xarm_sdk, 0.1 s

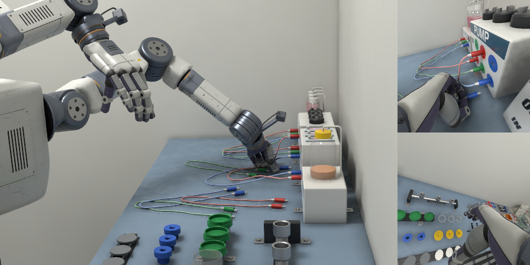R 444 76 345, 0 0 -100, 100 0 0, 96, tips 15 -12 123, 21 106 124, 4 106 125, -13 107 122, -28 104 102. L 312 805 -4, 33 27 -91, 63 -78 0, 0, tips 18 -37 106, 19 -52 107, 7 -44 70, -10 -40 63, -21 -39 57. Base. Camera 1346 -791 614, -62 74 -25, 77 63 -5
right.set_servo_cartesian([444.5, 76.3, 344.9, -180.0, 0.0, 90.0])
right.set_gripper_position(850)
right.move_thumb(14.9, -12.0, 123.1)
right.move_index(21.1, 105.6, 124.2)
right.move_middle(3.9, 106.3, 125.3)
right.move_ring(-12.5, 106.7, 121.6)
right.move_little(-28.1, 104.4, 102.2)
left.set_servo_cartesian([311.7, 804.6, -4.3, -179.9, -25.2, 39.0])
left.set_gripper_position(0)
left.move_thumb(17.6, -36.8, 105.6)
left.move_index(19.1, -52.2, 107.3)
left.move_middle(6.7, -43.6, 70.5)
left.move_ring(-9.8, -40.2, 62.5)
left.move_little(-20.6, -39.4, 56.8)
base.move(0.0, 0.0, 0.0)

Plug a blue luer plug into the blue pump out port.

right.set_servo_cartesian([444.6, 76.7, 344.8, -180.0, 0.0, 90.0])
left.set_servo_cartesian([311.8, 804.8, -5.2, -180.0, -25.2, 39.0])
left.move_thumb(17.6, -39.8, 104.5)
left.move_index(19.1, -49.2, 106.2)
left.move_middle(6.7, -43.6, 67.5)
left.move_ring(-9.8, -40.7, 59.8)
left.move_little(-20.2, -39.4, 54.8)
